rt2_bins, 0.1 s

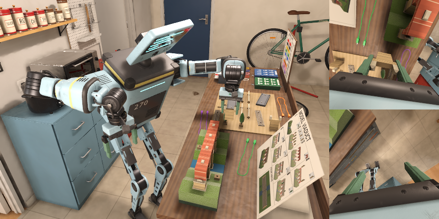R 411 -369 215, 0 0 -100, 0 -100 0, 110. L 511 210 177, 0 1 -100, -87 -49 -1, 59. Base. Camera 1094 -734 788, -66 58 -48, 67 74 -5

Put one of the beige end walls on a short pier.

0 128 128 128 128 128 128 0 123 113 128 128 128 127 140 128 128 128
